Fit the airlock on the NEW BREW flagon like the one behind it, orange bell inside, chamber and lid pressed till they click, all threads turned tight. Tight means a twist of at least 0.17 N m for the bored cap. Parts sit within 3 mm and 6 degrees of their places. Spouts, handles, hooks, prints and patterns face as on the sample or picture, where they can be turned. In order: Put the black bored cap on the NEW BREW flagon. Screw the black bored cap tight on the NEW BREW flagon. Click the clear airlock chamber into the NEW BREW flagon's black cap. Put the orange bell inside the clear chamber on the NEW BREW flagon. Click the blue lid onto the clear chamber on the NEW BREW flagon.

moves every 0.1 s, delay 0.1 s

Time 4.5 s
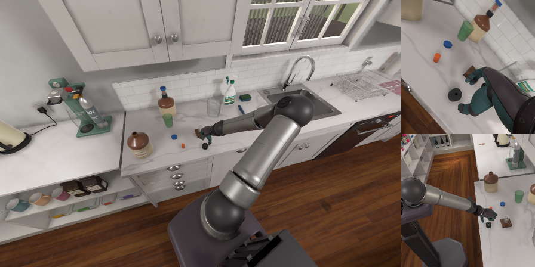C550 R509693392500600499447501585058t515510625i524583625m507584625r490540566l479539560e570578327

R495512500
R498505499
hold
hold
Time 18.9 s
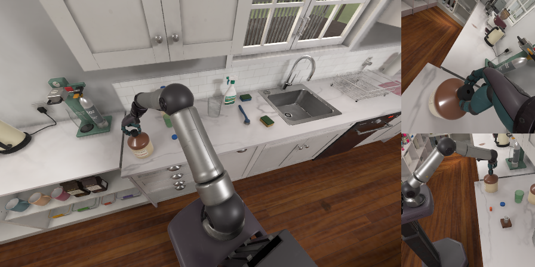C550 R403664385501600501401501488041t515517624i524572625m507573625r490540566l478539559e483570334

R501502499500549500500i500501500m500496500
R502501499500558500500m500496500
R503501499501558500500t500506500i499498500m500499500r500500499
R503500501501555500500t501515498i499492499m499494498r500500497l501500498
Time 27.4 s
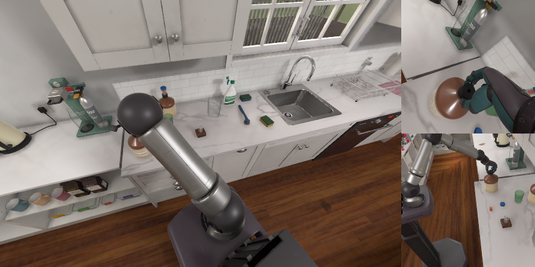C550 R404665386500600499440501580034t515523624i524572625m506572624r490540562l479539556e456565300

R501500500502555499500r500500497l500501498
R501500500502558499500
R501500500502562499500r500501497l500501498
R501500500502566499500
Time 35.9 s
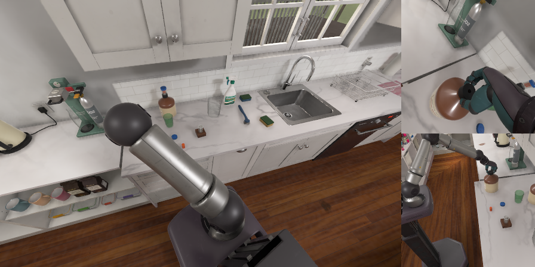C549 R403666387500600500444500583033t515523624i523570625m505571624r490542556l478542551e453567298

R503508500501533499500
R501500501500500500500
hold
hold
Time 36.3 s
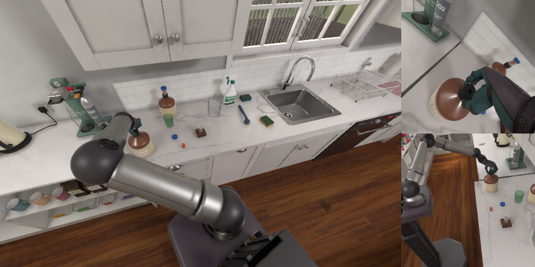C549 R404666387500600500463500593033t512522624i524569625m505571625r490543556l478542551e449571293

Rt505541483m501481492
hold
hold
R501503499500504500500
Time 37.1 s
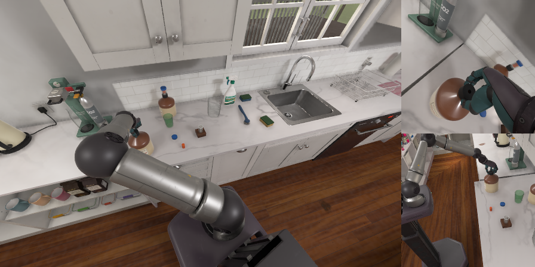C549 R403666387499600500468500595033t511522624i524569625m506571625r490543556l478542551e444576288

R503507500500519499500
R503507500500515499500
Rt512540484i498484495m499478492
hold
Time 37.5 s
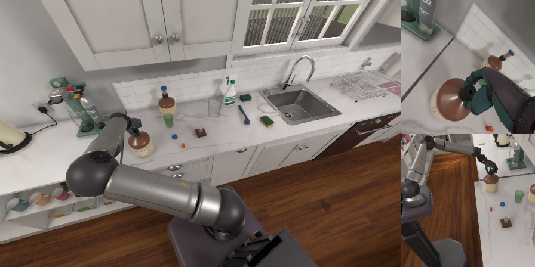C549 R403666387500600501487499599032t505523623i524568624m507572625r490543556l478542551e440583283

R504507500500502500500t515540484
hold
hold
R503503500t511529491i497489497m498484495
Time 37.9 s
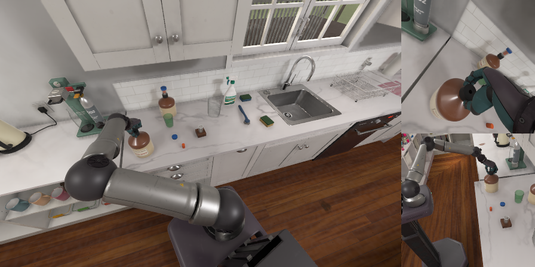C549 R403666387499600501489499599031t506523623i525567624m508572625r490543556l478542551e439584282

R504500500t503509499i499497499m499495499
Rt500499500i500501500m500501500
R504500500499501500500t500497500i500503500m501503500
Rt501495500i500506500m501505500
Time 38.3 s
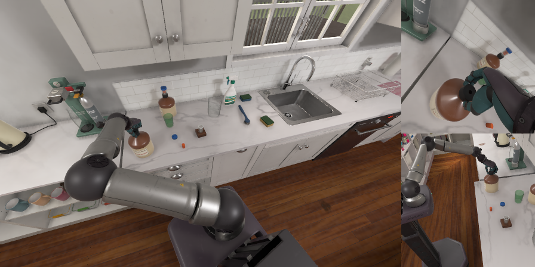C550 R404666387500600501489499599036t505520623i526569624m508574625r490543556l478542551e440583282

Rt505489501i500513501m500511500r500499502l500500503
Rt507491501i498513501m499506500r500498506l500499503
Rt507496501i498506501r500499504l501498506
Rm499499500r500499506l501499503
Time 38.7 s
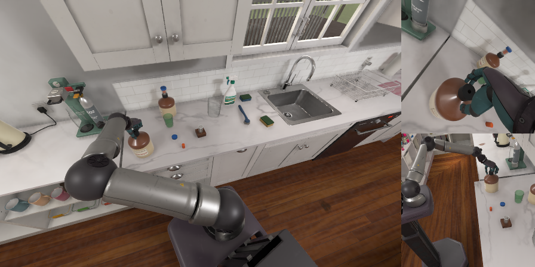C550 R404666386500600500490500599057t512511624i524583625m507582625r490541560l478540555e440583282

R501499499t502501500r500499505
Rt501501500r500498503l500500502
Rr500500502
hold
R501498499r500500501l500500501
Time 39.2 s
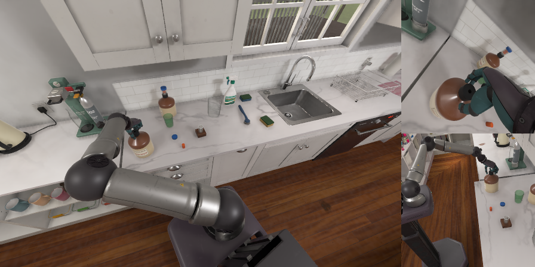C550 R404666386500600500490500599055t514512624i524581626m507581625r490540565l478540558e440583281

R501488499
R503478500
R512476503l501499501
R523483508e507487503
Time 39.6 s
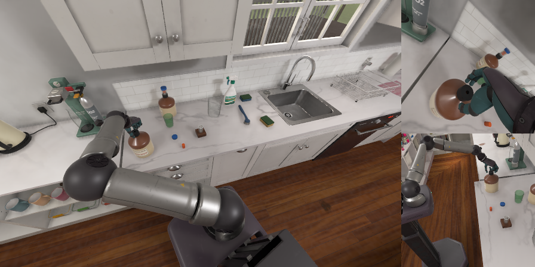C550 R405661387500600500490500599054t514512624i524581626m507581625r490540566l478540559e441580281

R539493515
R553500520
R562505523
R566508524
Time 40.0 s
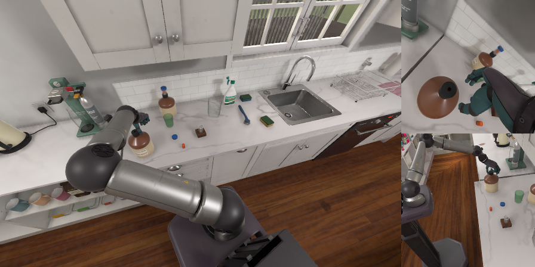C550 R420660393500600500490500599054t514512624i524581626m507581625r490540566l479539560e446573286

R566510524
R566512524
R566513524
R567513524e536483543
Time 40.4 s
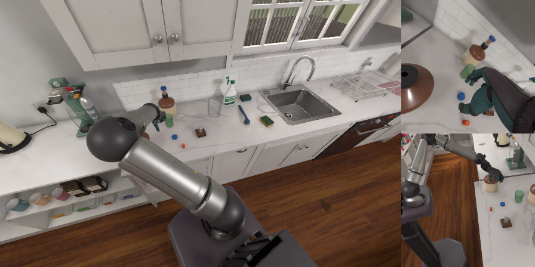C550 R442664401500600500490500599054t514512624i524581626m507581625r490540566l479539560e457565300

R566513524e541486544
R566514524e546488546
R566515524e552490547
R566515524e557492547
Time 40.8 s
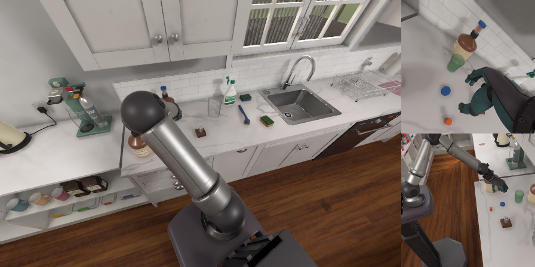C550 R464669409500600500490500599054t514512624i524581626m507581625r490540566l479539560e472560315

R565517524e561497545
R565517524e563501542
R564518523e564506539
R560519522e561510534
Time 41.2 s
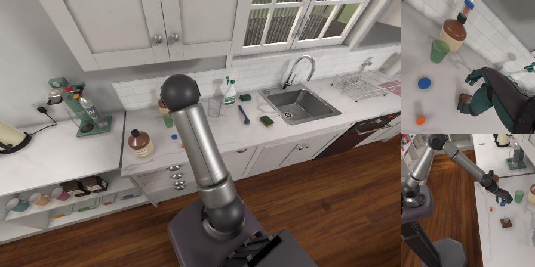C550 R486676417500600500489500599054t514512624i524581626m507581625r490540566l479539560e493560330

R549518517e551512527
R536515512e538511520
R520509507e522507511
Re510504506
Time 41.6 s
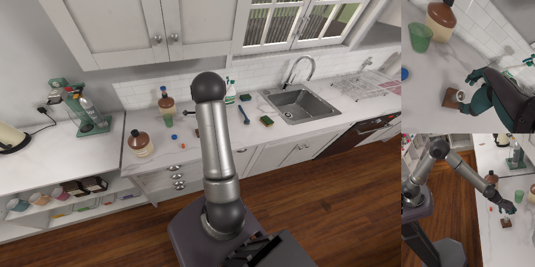C550 R500681422500600500490500599054t514512624i524581626m507581625r490540566l479539560e507563337

hold
hold
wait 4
R499500498
hold
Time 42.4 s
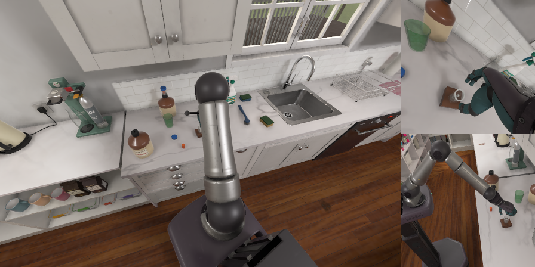C550 R500682423500600500490500599054t514512624i524581626m507581625r490540566l479539560e508563338

hold
hold
hold
R502511500t501505500i500495500m500495500
R503523500
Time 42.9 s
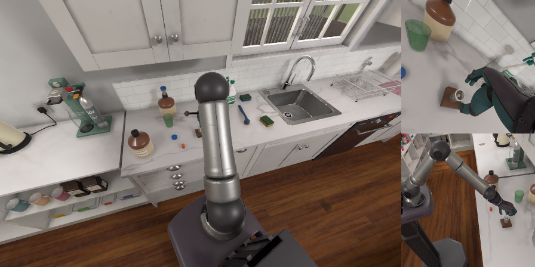C550 R500682423500600500490500599054t514512624i524581626m507581625r490540566l479539560e509564338

R503535500500500499500t501501500i500499500m500499500
R502539500t501508499i499496499m500497499r500500499l500500499
R501534499t500499500i500499500m499500500r500501500l500501500
R501525499t500506499i500495499m500496499r500500499l500500499
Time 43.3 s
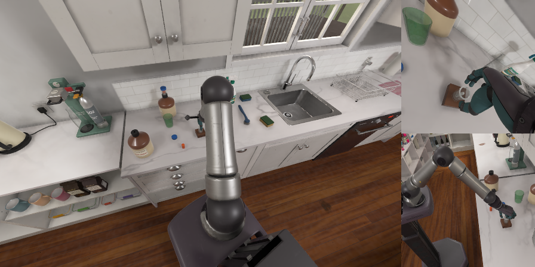C550 R501694423501600500490500599042t516519624i523576625m507576625r490540566l479539559e515572345

R500514499t499503500i500496500m500496500r500500501l500500501
R500507498i500495500
Rt500502501i500496501m500497501
Rt500503501i500496500m500496501
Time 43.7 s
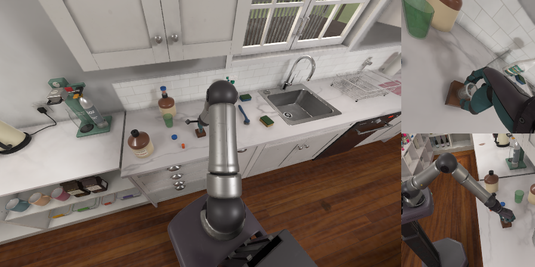C550 R501699423501600500489500599035t515522624i524571625m506572625r490540567l479539560e518575347

R500500499t500504500i500495500m500496500
Rt500500499i500499500m500495500
Rt500499500m500495500
Rt501506499i500496499m500499499r500500499
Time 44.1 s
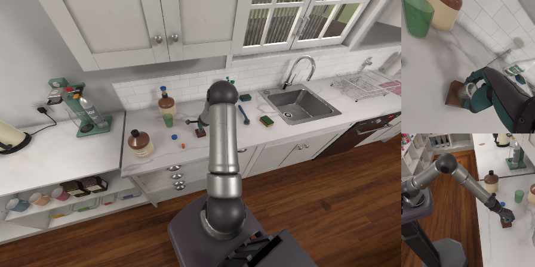C550 R501699423501600500490500599032t515522624i524569626m506568625r490540567l478539560e518575347

Rt501518497i499491498m500496498r500500497l500500498
Rt502523494i499489497m500493497l501500497
Rm500492497r500500497
Rt503521494i498487497m499490497r500500497l501501497
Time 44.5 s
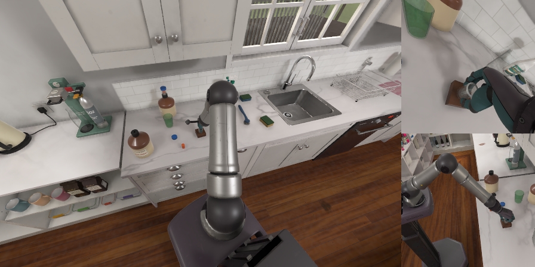C550 R501699423501600500490500599028t514525624i524568626m506568625r490540564l479539558e518575347

Rr500500497
Rt503522494r500500497l500500498
R501495499t503523493i498487496m500490496r500500497l500500498
R501487499i498486496l500500498
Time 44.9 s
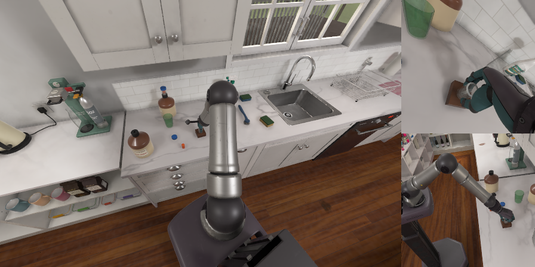C550 R501699423501600500490500599028t515525624i524568626m506567625r490540560l479540555e518575347

R500477499t503524493r500501497l500501498
R498470498m500490496l500501498
R492463496t503525492i498486496m500489496
R483456492t503526492r499501499l500501499
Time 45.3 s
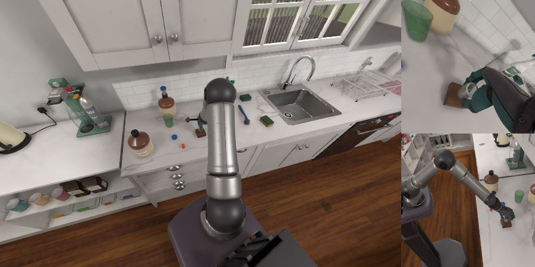C550 R500692423500600500490500599028t515525624i524567626m506567625r490541557l478541552e512568342

R472452488i498485496l500501499
R462452484
R455455481t504529490i498484495m499488495r500502499
R451459479
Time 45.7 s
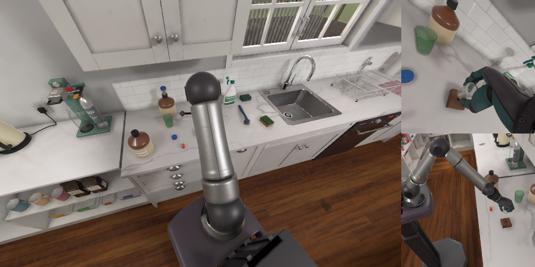C550 R490676419500600500489500599027t515525624i524567626m506567625r490542556l478542551e494559330

R449463478i497484495
R447466478
R445468478
R444470477
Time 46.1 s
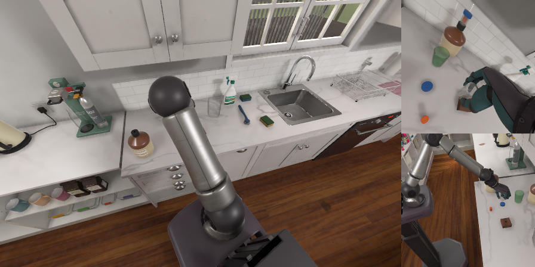C550 R473664412500600500490500599027t515525624i524567626m505567625r490543556l478542551e476556314

R444472477
R443474477
R443476477
R442477476e468514461
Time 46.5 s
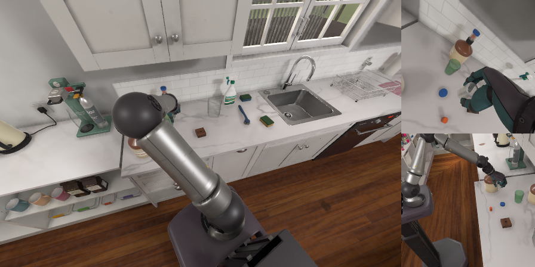C550 R453654405500600500490500599027t515525624i524567626m505567625r490543556l478542551e463558299

R442479476e470516463
R442480476e473518466
R442482476
R442484476
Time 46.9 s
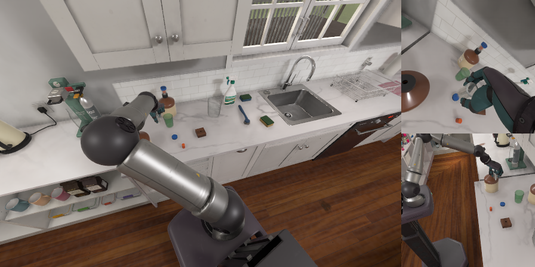C550 R433647397501600500490500599027t515525624i524567626m505567625r490543556l478542551e453564287

R442486476
R443489477
R449492479
R461495483
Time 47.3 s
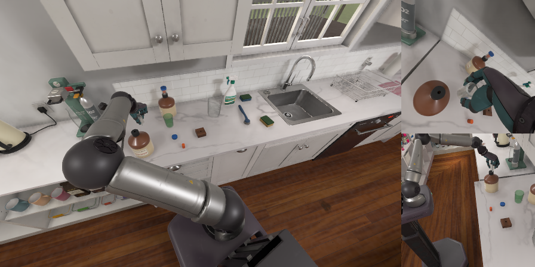C550 R412642389501600500490500599027t515525624i524567626m505567625r490543556l478542551e447570281

R475497489
hold
R497499498
hold
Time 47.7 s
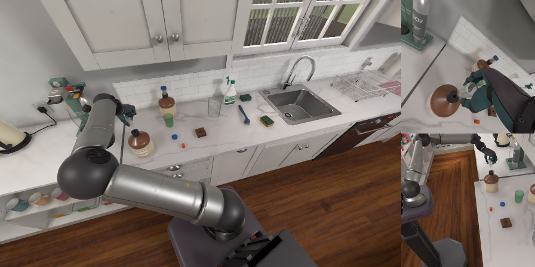C550 R403642386501600500490500599027t515525624i524567626m505567625r490543556l478542551e446572279

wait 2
R502499500
R503499500
hold
R503499500
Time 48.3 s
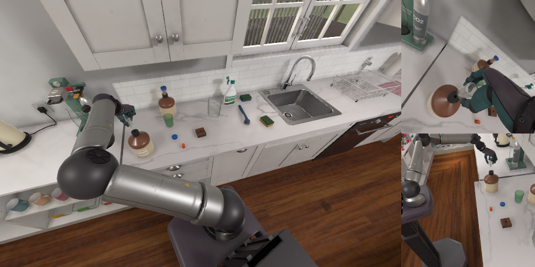C550 R403642386501600500490500599027t515525624i524567626m505567625r490543556l478542551e446572279

hold
hold
R504508502
R505518504
R505524504e493511504
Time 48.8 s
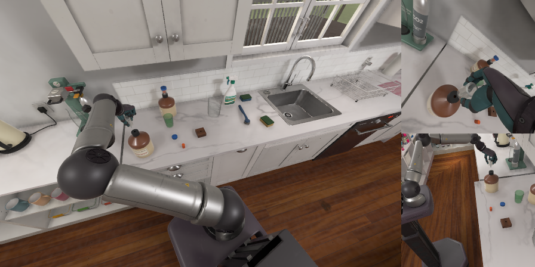C550 R404643386501600500490500599027t515525624i524567626m505567625r490543556l478542551e445573280

R503523502e493512502
R502518500
R502513499
R502510499
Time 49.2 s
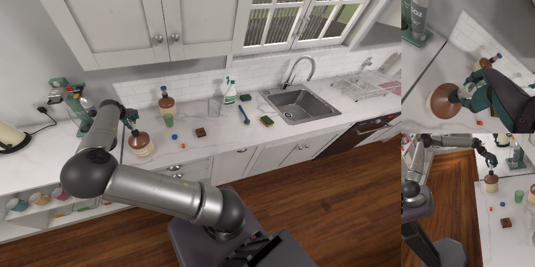C550 R404651387501600500490500599027t515525624i524567626m505567625r490543556l478542551e443576281

R502508500
hold
Rt503528490i498483494m501489496
hold
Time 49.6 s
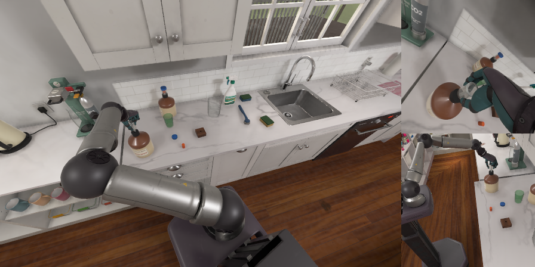C549 R404652387500600501489499599027t515525624i524567626m505566624r490543556l478542551e443577281

R502506499
hold
hold
R502500499
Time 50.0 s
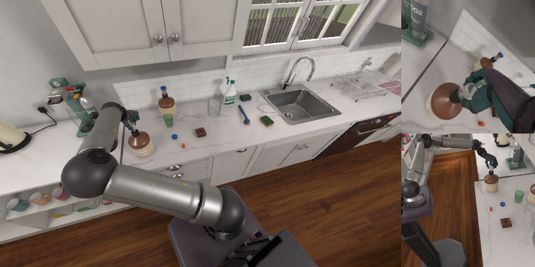C549 R404652387500600501489499599027t514524624i525566625m507566624r490543556l478542551e443577281

R502496499
R501495498
R501496497
R501498497t505530490
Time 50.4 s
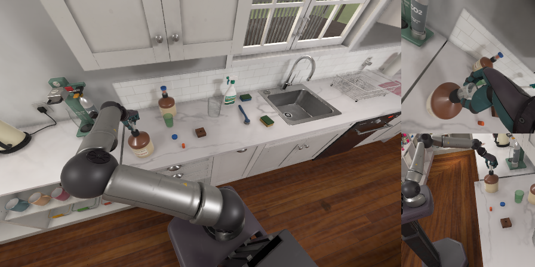C550 R404651387501600500490500599027t513524624i525566625m507566625r490543556l478542551e443576280

R502501498
R502502499
R502503500
hold
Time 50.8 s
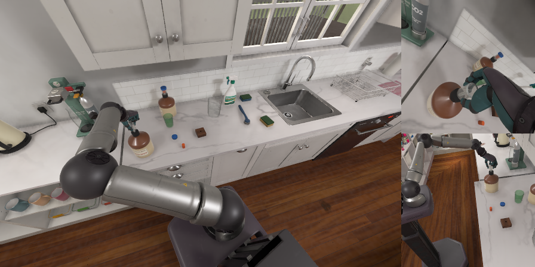C550 R404652386501600500490500599027t514524624i525566625m507566625r490543556l478542551e443576280

hold
Rt506530490i497484495m499489497
hold
hold
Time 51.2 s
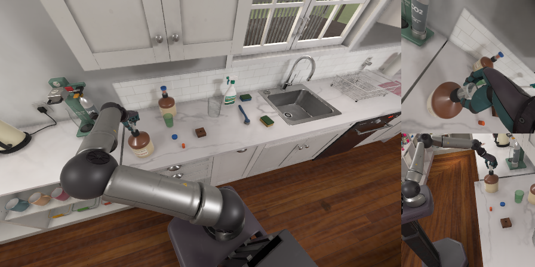C550 R404653386501600500490500599027t515524624i524567625m506566625r490543556l478542551e443576280

R501503499t506540483i496478492m499484493
R501506499t506542481i496477491m499483492
R502509499i497476491m499482492
R502509499t506542481
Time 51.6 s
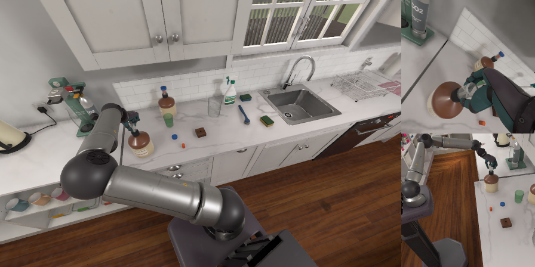C550 R404654386501600500490500599026t515525624i524567625m505566625r490543556l478542551e443577281

R502509499
R501509500
R501509500
R501509499
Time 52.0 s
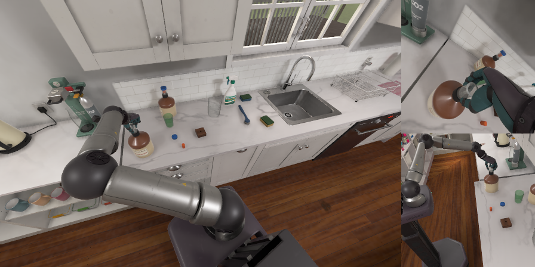C550 R404657387501600500490500599026t515525624i525567625m505566625r490543556l478542551e442578281

R502512499
R502514499
R502517499499500500500t505542481i496478492m500482491
R502520499
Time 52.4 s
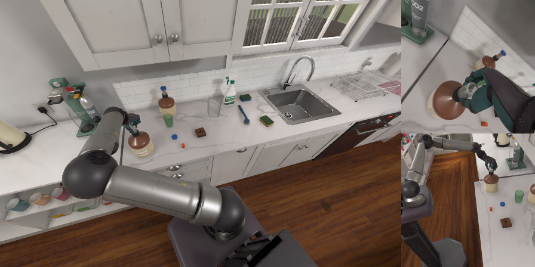C549 R403658387500600501489499599026t515525624i525566625m505566624r490543556l478542551e441579282

hold
hold
R501518499
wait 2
R501511499
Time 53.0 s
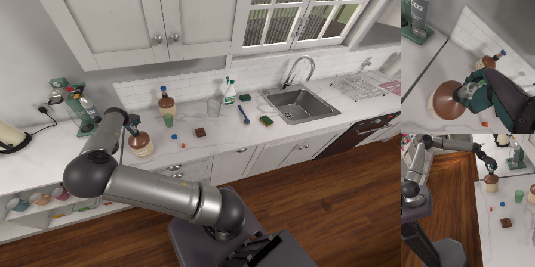C549 R403658388499600501490499599026t514525624i525566625m505566624r490543556l478542551e441579283

R501505499
R501499499
R502496499
R502495499
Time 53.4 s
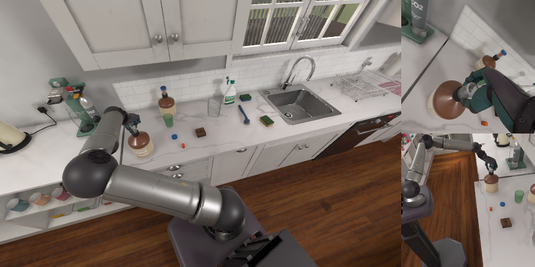C550 R404657387500600500490500599026t514525624i525567625m505566624r490543556l478542551e442578282

hold
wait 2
R501498499t502522494i498489497m500490497
R501499499t500499500i500499500m500499500
Rt500498500i500502500m500502500
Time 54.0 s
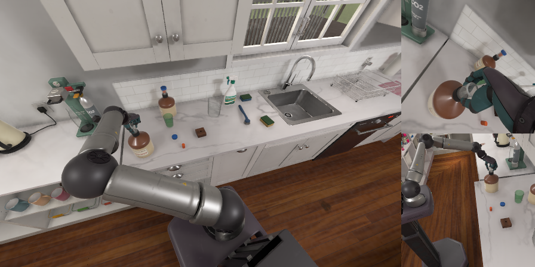C550 R404657386500600500490500599027t514525624i525567626m506567625r490543556l478542551e443578281

Rt500496500i500504500m500504500
Rt500490499i500509499m500510499r500499502l500499501
Rt501491500i499510500m500512500r500497503l501498505
R502500500t501495500i499506500m500506500r500499505l500499503
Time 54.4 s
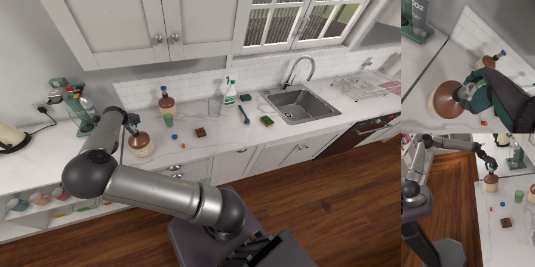C550 R404657386500600500489500599043t514517624i525575625m506575625r490542557l478541552e442578281

Rt501500500i499501500m501500500r500499503l501499505
Rm501498500r500500502l501499504
Rr500500502l501499504
Rr500500502l500500502
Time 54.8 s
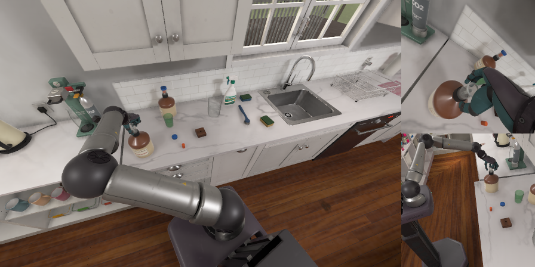C550 R404657386500600500489500599048t515515624i524578625m507578625r490541561l479539558e442578281

Rr500500502
R502492500r500500502l500500501
R502480500r500500502e501497496
R503471500r500500502e504492495
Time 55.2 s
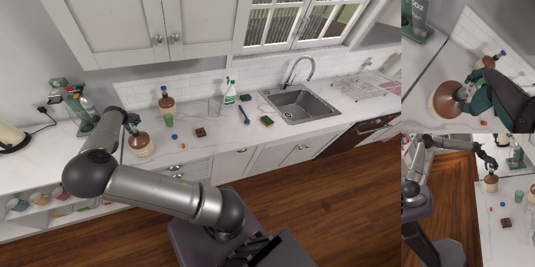C550 R404655386500600500490500599048t515515624i524578625m507578625r490541564l478539560e443577281

R505468499
R512477500t500505500i500495500m500496500
R524491502
R538507503i500496500m500496500
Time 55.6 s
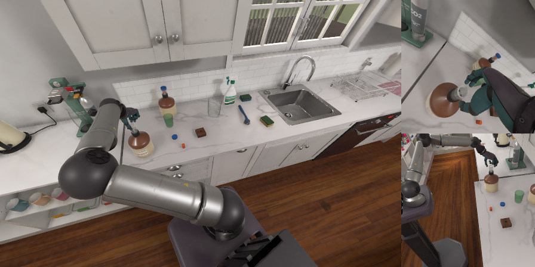C550 R409647387500600500489500599040t515519624i524573625m507574625r490541565l478539560e445573280

R550519505t500503500i499498500m500499500
R558527505t501514498i499493499m499494499r500500498l501500498
R561532505t500504500i500497500m500498500r500499500l501500500
R561534505t501512498i499494499m500493499r500500498l500500498
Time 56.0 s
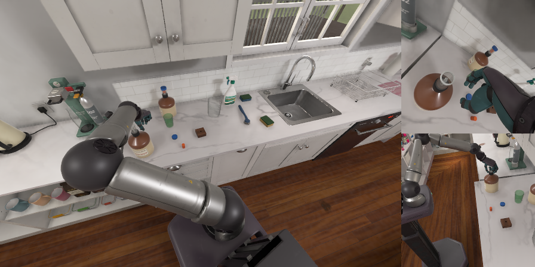C550 R425655388500600500489500599026t516528623i523568625m506570624r490540565l479539559e451566283

R560535505t499493501i500504500m500502501r500500502l500500501
R559536505
R558538505r500500502
R557540505
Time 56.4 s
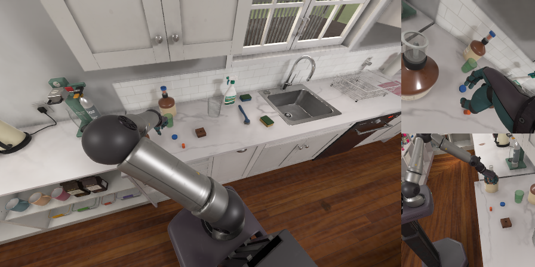C550 R445668390500600500489500599035t515522624i523572625m506572625r490540566l479539560e459560296

R556541504
R553542504
R549544504
R540540503
